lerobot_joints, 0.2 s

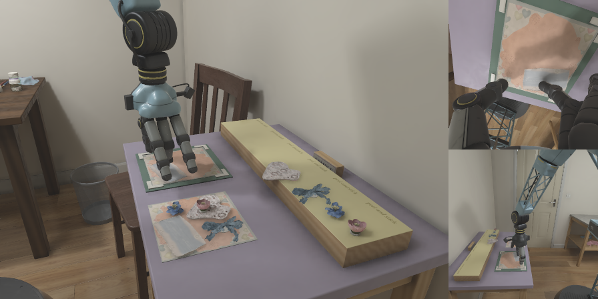R joints -35 50 -35 116 58 36 20, 621 85 39, -3 6 -100, 46 -89 -6, 62, tips 0 -43 175, 30 125 157, 0 42 178, -30 124 157. Torso joints 557. Base. Camera 708 -638 373, 10 90 -42, 99 -10 1
{"j1.pos": -35.2, "j2.pos": 49.7, "j3.pos": -35.0, "j4.pos": 116.5, "j5.pos": 57.9, "j6.pos": 35.5, "j7.pos": 20.4, "grip.pos": 41, "thumb_x.pos": 0.0, "thumb_y.pos": -43.1, "thumb_z.pos": 175.5, "index_x.pos": 30.3, "index_y.pos": 124.6, "index_z.pos": 156.7, "middle_x.pos": 0.0, "middle_y.pos": 42.3, "middle_z.pos": 178.2, "ring_x.pos": -30.3, "ring_y.pos": 124.2, "ring_z.pos": 157.2, "t1.pos": 557.1, "forward.pos": 0.0, "left.pos": 0.0, "turn_left.pos": 0.0}

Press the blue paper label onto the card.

{"j1.pos": -34.5, "j2.pos": 50.6, "j3.pos": -34.9, "j4.pos": 115.7, "j5.pos": 58.3, "j6.pos": 35.7, "j7.pos": 19.8, "grip.pos": 41, "thumb_x.pos": 0.0, "thumb_y.pos": -43.6, "thumb_z.pos": 175.5, "index_x.pos": 30.3, "index_y.pos": 124.7, "index_z.pos": 156.6, "middle_x.pos": 0.0, "middle_y.pos": 41.5, "middle_z.pos": 177.8, "ring_x.pos": -30.3, "ring_y.pos": 123.9, "ring_z.pos": 157.0, "t1.pos": 556.7, "forward.pos": 0.0, "left.pos": 0.0, "turn_left.pos": 0.0}
